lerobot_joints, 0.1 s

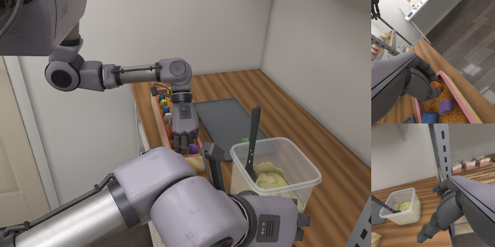R joints -22 40 135 50 -50 50, 393 -232 297, 4 73 -68, 99 -12 -7, 96, tips 15 -12 123, 26 105 124, 5 106 125, -16 106 122, -40 102 103. L joints -19 3 116 38 -90 -80, 274 186 86, 2 3 -100, -11 99 2, 16, tips 15 -30 125, 22 -61 125, 5 -61 125, -12 -43 56, -28 -40 51. Torso joints 754. Base. Camera 255 -588 698, 4 83 -56, 100 -3 3
{"right_j1.pos": -22.2, "right_j2.pos": 40.3, "right_j3.pos": 134.6, "right_j4.pos": 49.8, "right_j5.pos": -50.2, "right_j6.pos": 49.8, "right_grip.pos": 100, "right_thumb_x.pos": 15.1, "right_thumb_y.pos": -12.1, "right_thumb_z.pos": 123.1, "right_index_x.pos": 25.9, "right_index_y.pos": 105.4, "right_index_z.pos": 124.4, "right_middle_x.pos": 5.0, "right_middle_y.pos": 106.3, "right_middle_z.pos": 125.3, "right_ring_x.pos": -16.1, "right_ring_y.pos": 106.2, "right_ring_z.pos": 121.7, "right_little_x.pos": -39.7, "right_little_y.pos": 102.0, "right_little_z.pos": 103.2, "left_j1.pos": -18.6, "left_j2.pos": 3.1, "left_j3.pos": 115.6, "left_j4.pos": 38.2, "left_j5.pos": -90.5, "left_j6.pos": -80.5, "left_grip.pos": 17, "left_thumb_x.pos": 14.8, "left_thumb_y.pos": -30.0, "left_thumb_z.pos": 124.6, "left_index_x.pos": 21.7, "left_index_y.pos": -61.0, "left_index_z.pos": 125.0, "left_middle_x.pos": 5.0, "left_middle_y.pos": -61.3, "left_middle_z.pos": 125.4, "left_ring_x.pos": -11.8, "left_ring_y.pos": -43.4, "left_ring_z.pos": 55.6, "left_little_x.pos": -27.7, "left_little_y.pos": -39.9, "left_little_z.pos": 50.6, "t1.pos": 754.4, "forward.pos": 0.0, "left.pos": 0.0, "turn_left.pos": 0.0}

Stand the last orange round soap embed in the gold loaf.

{"right_j1.pos": -22.2, "right_j2.pos": 40.2, "right_j3.pos": 134.6, "right_j4.pos": 49.8, "right_j5.pos": -50.2, "right_j6.pos": 49.8, "right_grip.pos": 100, "right_thumb_x.pos": 15.0, "right_thumb_y.pos": -12.0, "right_thumb_z.pos": 123.1, "right_index_x.pos": 25.9, "right_index_y.pos": 105.4, "right_index_z.pos": 124.4, "right_middle_x.pos": 5.0, "right_middle_y.pos": 106.3, "right_middle_z.pos": 125.3, "right_ring_x.pos": -16.1, "right_ring_y.pos": 106.2, "right_ring_z.pos": 121.8, "right_little_x.pos": -39.7, "right_little_y.pos": 102.0, "right_little_z.pos": 103.2, "left_j1.pos": -18.6, "left_j2.pos": 3.1, "left_j3.pos": 115.7, "left_j4.pos": 38.2, "left_j5.pos": -90.5, "left_j6.pos": -80.4, "left_grip.pos": 18, "left_thumb_x.pos": 14.8, "left_thumb_y.pos": -29.0, "left_thumb_z.pos": 124.6, "left_index_x.pos": 21.7, "left_index_y.pos": -61.5, "left_index_z.pos": 124.8, "left_middle_x.pos": 5.0, "left_middle_y.pos": -61.6, "left_middle_z.pos": 125.0, "left_ring_x.pos": -11.6, "left_ring_y.pos": -43.5, "left_ring_z.pos": 55.6, "left_little_x.pos": -27.5, "left_little_y.pos": -40.0, "left_little_z.pos": 50.5, "t1.pos": 754.4, "forward.pos": 0.1, "left.pos": 0.0, "turn_left.pos": 0.0}
